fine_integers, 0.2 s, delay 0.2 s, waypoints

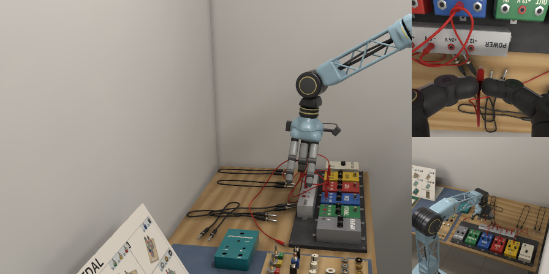R 634 -55 158, 11 2 -99, -17 99 1, 2, tips 0 -14 159, 30 95 176, 0 11 161, -30 95 176. Base. Camera 241 1500 722, 41 -87 -27, -91 -41 -5
63426,-5505,15763,-2513,30193,231,215,0,-1411,15859,3034,9518,17617,0,1133,16053,-3034,9522,17585,0,0,0

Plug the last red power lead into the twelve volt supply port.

63075,-5787,10838,-2518,30125,224,0,0,52,14908,3034,9594,17617,0,-1173,14526,-3034,9487,17606,-93,-1,2
